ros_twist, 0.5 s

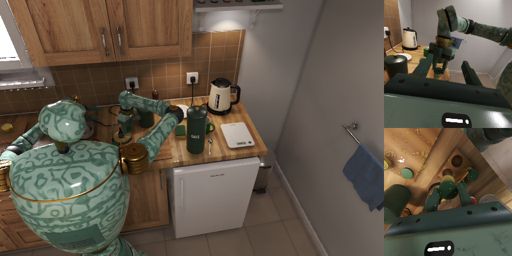R 479 -195 173, -1 10 -99, -78 62 7, 43. L 486 -55 299, -17 -98 1, -98 17 1, 70. Base. Camera -711 -297 1215, 73 -16 -67, -20 -98 2

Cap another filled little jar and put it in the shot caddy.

right_twist: {linear: {x: 0.006, y: 0.005, z: -0.123}, angular: {x: 0.08, y: -0.17, z: 1.42}}
right_gripper: {position: 0.033}
left_twist: {linear: {x: 0.000, y: 0.000, z: 0.000}, angular: {x: 0.00, y: 0.00, z: 0.00}}
left_gripper: {position: 0.070}
cmd_vel: {linear: {x: 0.000, y: 0.000}, angular: {z: 0.000}}
